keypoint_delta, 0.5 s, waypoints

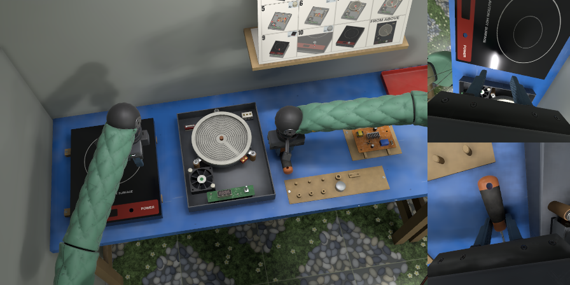R 171 1399 689, 0 100 0, -99 0 -14, 30. L -283 1232 607, 0 100 0, -14 0 99, 52. Base. Camera 1415, -4 89 46, 100 5 0

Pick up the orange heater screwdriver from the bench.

R500475500471500496529499504 L505496500513499502503499501 B500500500
